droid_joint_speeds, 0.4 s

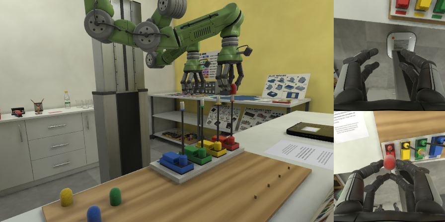R joints -42 1 62 44 128 138 -87, 430 123 1017, 0 0 -100, -23 -97 0, 20, tips 18 -17 146, 18 19 146, -18 5 146, -18 -5 146. L joints -8 -61 46 127 58 -145 153, 221 181 993, 0 0 -100, -4 -100 0, 49, tips 18 33 147, 18 -32 147, -18 -32 147, -18 32 147. Torso joints 833. Base. Camera 775 -579 1057, -69 71 -17, 72 69 -3

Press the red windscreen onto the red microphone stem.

[0.00, 0.01, -0.10, 0.04, 0.07, -0.10, 0.07, 0.96, 0.000, 0.000, 0.000, 0.000, 0.000, 0.000, 0.000, 0.000, 0.000, 0.000, 0.000, 0.000, 0.00, 0.00, 0.00, 0.00, 0.00, 0.00, 0.00, 0.61, 0.000, 0.000, 0.000, 0.000, 0.000, 0.000, 0.000, 0.000, 0.000, 0.000, 0.000, 0.000, 0.000, 0.000, 0.000, 0.000]
